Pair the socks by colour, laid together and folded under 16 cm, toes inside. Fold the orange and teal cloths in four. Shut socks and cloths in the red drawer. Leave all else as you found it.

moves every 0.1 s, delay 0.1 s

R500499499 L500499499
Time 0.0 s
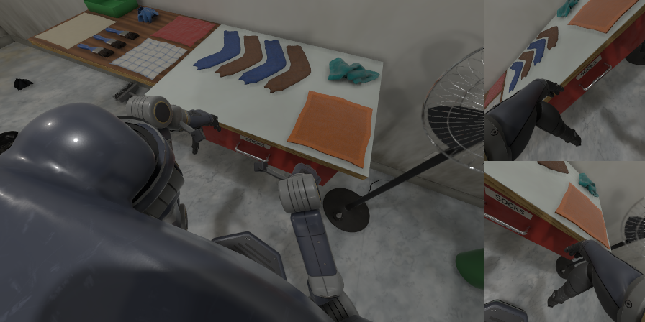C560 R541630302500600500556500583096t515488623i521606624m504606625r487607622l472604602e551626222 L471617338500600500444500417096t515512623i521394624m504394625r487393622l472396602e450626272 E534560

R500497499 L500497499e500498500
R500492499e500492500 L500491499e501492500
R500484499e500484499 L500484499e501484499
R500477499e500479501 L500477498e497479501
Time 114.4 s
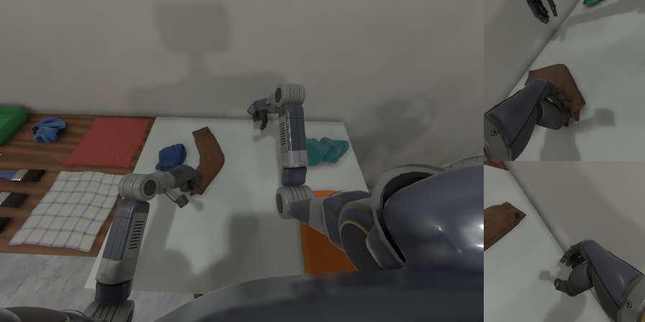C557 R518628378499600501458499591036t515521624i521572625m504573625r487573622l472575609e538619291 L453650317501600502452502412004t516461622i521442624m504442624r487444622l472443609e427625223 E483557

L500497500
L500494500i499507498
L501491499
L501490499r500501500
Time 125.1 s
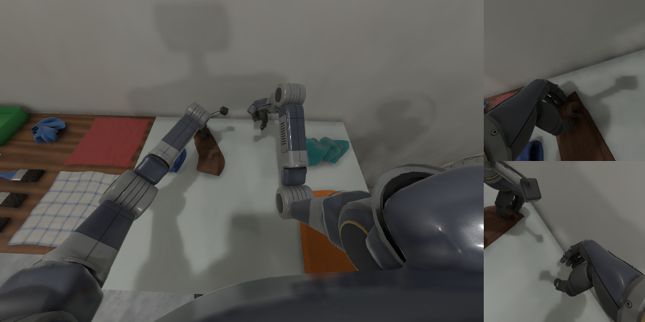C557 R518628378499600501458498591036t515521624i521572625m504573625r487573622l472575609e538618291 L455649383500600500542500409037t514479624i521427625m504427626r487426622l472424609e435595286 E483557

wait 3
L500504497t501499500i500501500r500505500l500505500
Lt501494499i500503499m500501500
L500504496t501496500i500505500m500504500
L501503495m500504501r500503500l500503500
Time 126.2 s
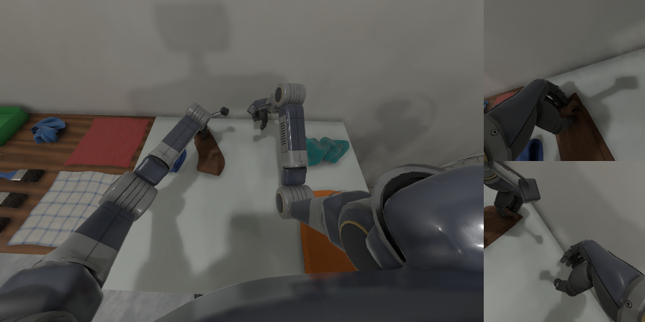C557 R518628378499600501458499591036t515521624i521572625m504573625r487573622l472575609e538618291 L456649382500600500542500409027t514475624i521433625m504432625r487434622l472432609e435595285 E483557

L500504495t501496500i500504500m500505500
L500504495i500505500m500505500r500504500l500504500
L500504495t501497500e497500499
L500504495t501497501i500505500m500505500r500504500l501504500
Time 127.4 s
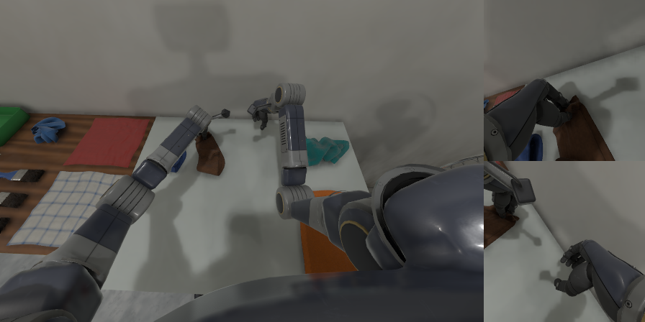C557 R518628378499600501458499591036t515521624i521572625m504573625r487573622l472575609e538618291 L457649380500600501542501409005t514466626i522447626m504446627r487451622l472449610e433597284 E483557

Lt503476493i498511496m501507497
Lt503475491i498512495m501507496
hold
Lt503476492
hold
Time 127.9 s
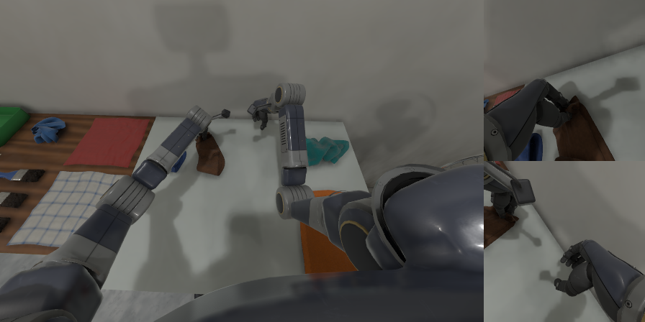C557 R518628378499600501458498591036t515521624i521572625m504573625r487573622l472575609e538618291 L457649379500600500542500409003t514465625i522447626m504447626r487452622l472451609e433597284 E483557

L499504498
L499502498
L500500498
L500496498
L500491498
L500488497
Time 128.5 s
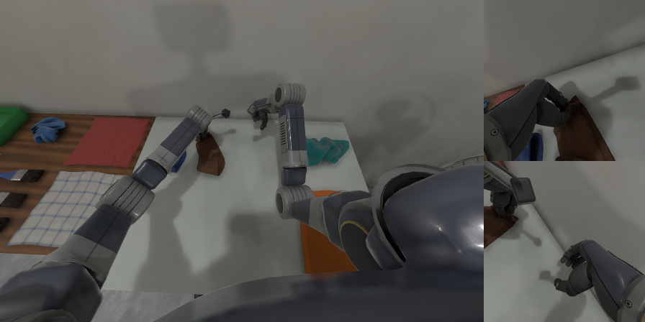C557 R518628378499600501458499591036t515521624i521572625m504573625r487573622l472575609e538618290 L457648379500600500542500409003t515465626i522447626m504447626r487452622l472451609e433597283 E483557

L501486495500502500500
L502486494500503500500
L502487493500503500500
L501489494500502500500
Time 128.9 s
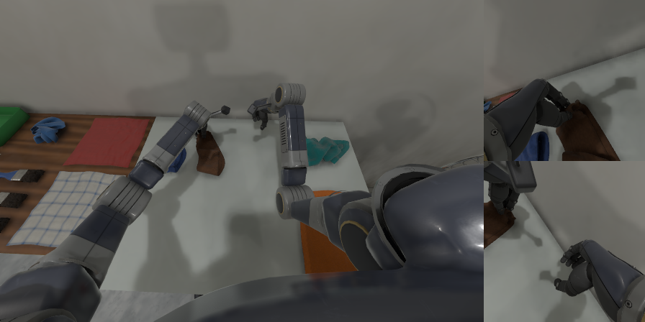C557 R518628378499600501458499591036t515521624i521572625m504573625r487573622l472575609e538618290 L458643377500600500540500408003t515465626i522447626m504447626r487452622l472451609e431597283 E483557

L501492495500502500500
L501496497
hold
L500499499
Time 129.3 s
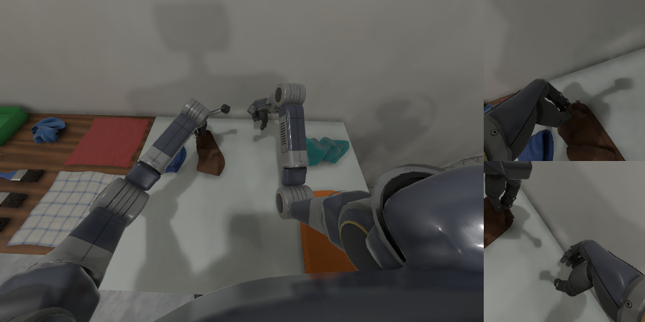C557 R518628378499600501458499591036t515521624i521572625m504573625r487573622l472575609e538618290 L458640376500600500537500407003t515465626i522447626m504447626r487452622l472451609e430597282 E483557

hold
hold
L500497497
L501494494500502500500
L502491491500503500500
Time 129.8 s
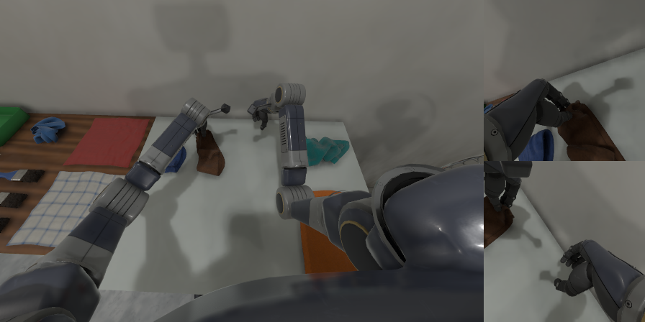C557 R518628378499600501458499591036t515521624i521572625m504573625r487573622l472575609e538618290 L459639375500600500537500407003t515465626i522447626m504447626r487452622l472451609e430597282 E483557

L503489489500504500500
L504488487500505500500
L505488485500506500500
L504491484500506500500
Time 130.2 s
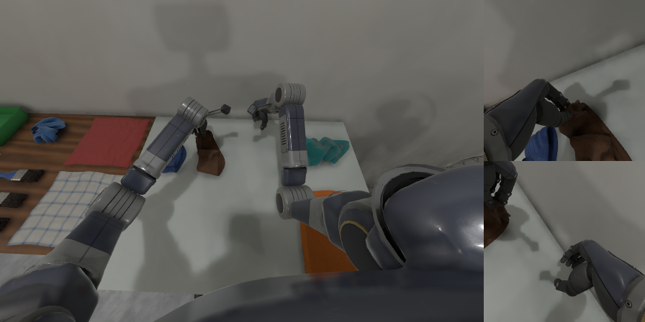C557 R518628378499600501458499591036t515521624i521572625m504573625r487573622l472575609e538618290 L460634371500600500531500405003t515465626i522447626m504447626r487452622l472451609e427599280 E483557

L504494484500506499500
L503496485500506499500e492503493
L503498485500506500500
L503499485500506500500
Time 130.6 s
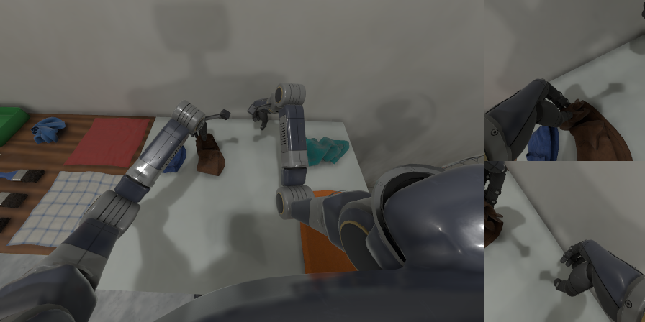C557 R518628378499600501458498591036t515521624i521572625m504573625r487573622l472575609e538619290 L462632364500600500522500402003t515465626i522447626m504447626r487452622l472451609e424602276 E483557

L503500485499506500500
L503500485500506500500
L503499484500505500500
L503499484500505500500
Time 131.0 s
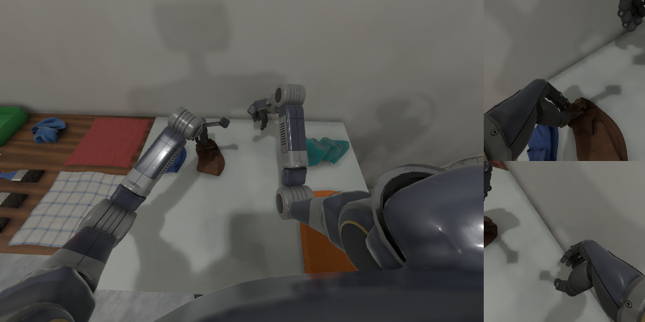C557 R518628378499600501458499591036t515521624i521572625m504573625r487573622l472575609e538619290 L463633358500600500513500401003t516465626i522447627m504447626r487452622l472451609e422605272 E483557

L502500485500506500500
L502502485500506500500
L501502485500506500500
L502504485500506500500
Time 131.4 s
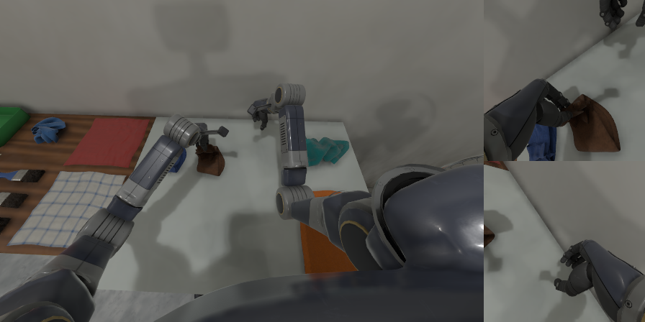C557 R518628378499600501458499591036t515521624i521572625m504573625r487573622l472575609e538619290 L464633352500600500504500400003t516465626i522447627m504447626r487452622l472451609e420608267 E483557

L502507485500506500500
L502509486499505500500
L500509487499505500500e496506489
L500508487500505500500e495506488
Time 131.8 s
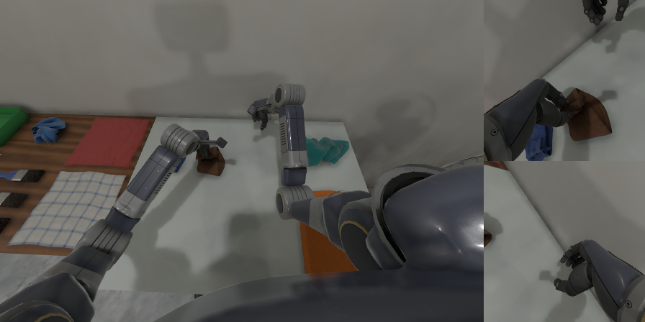C557 R518628378499600501458499591036t515521624i521572625m504573625r487573622l472575609e538619290 L465636346500600500496500400003t516465626i522447627m504447626r487452622l472451609e419612262 E483557

L500508488500504500500
L501508489500504500500
L501508490500503500500
L500508491500503500500
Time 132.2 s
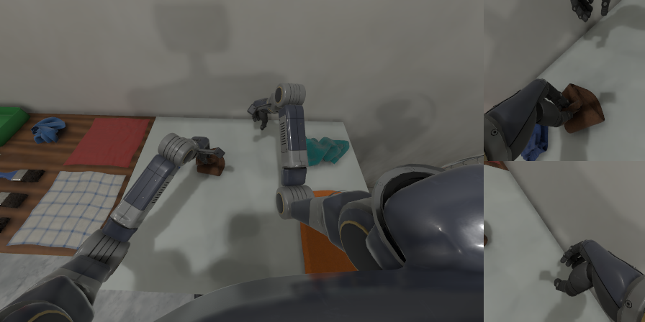C557 R518628378499600501458499591036t515521624i521572625m504573625r487573622l472575609e538618291 L465640341500600500490500401003t516465626i522447627m504447626r487452622l472451609e418614256 E483557

L500508491500503500500
L500506493
L500504495500501500500
hold
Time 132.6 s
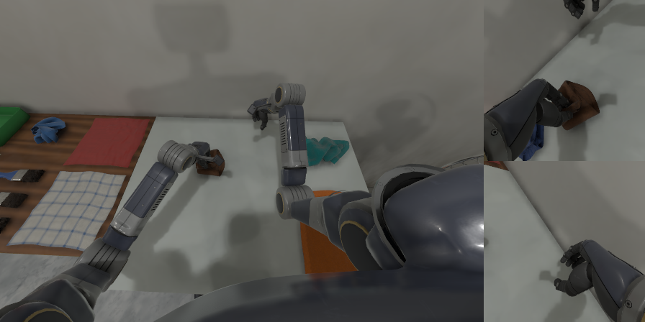C557 R518628378499600501458499591036t515521624i521572625m504573625r487573622l472575609e538619291 L465643339500600500486500401003t516465626i522447627m504447626r487452622l472451609e419617252 E483557

hold
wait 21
L501501497
L502503496
L503504495
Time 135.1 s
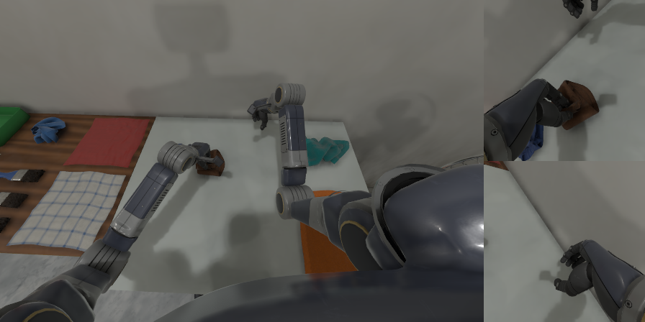C557 R518628378499600501458499591036t515521624i521572625m504573625r487573622l472575609e538618291 L465644338500600500486500401003t516465626i522447627m504447626r487453621l472451609e419617251 E483557

L503505495
L503505495
L502504496
L501502497t500482494i498510496m500505497r500498500l500498500
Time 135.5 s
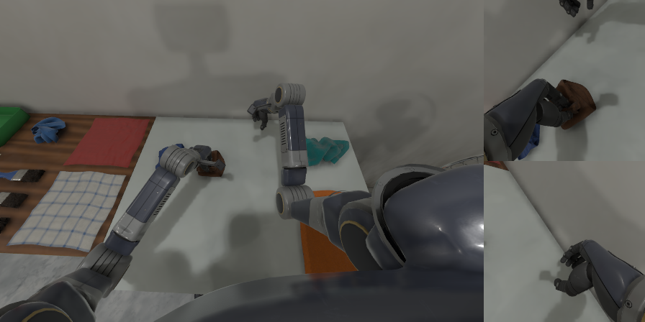C557 R518628378499600501458499591036t515521624i521572625m504573625r487573622l472575609e538618291 L467645336500600500486500401003t516465626i522447627m504447626r487453621l472451609e420618249 E483557

Lt499491497i498502498m500500498r500493500l500494500
Lt499497498i499497499m500497499r500493500l500492500
Lt499498499i499497499m500497500r500492500
Lt499498499i500499499m500498500l500495500
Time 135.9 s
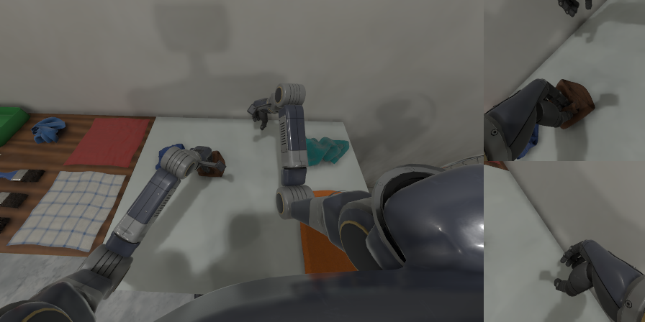C557 R518628378499600501458499591036t515521624i521572625m504573625r487573622l472575609e538618291 L467646336500600500486500401005t516464625i521444626m504445625r487447621l472446609e420619249 E483557

Lt499500499i500498499m500496500r500495501l500495500
Lt499500499i500498499m500496500
L499500498t499502499i500496499m500494500r500496500l500496500
L499500496t499502500i500496500
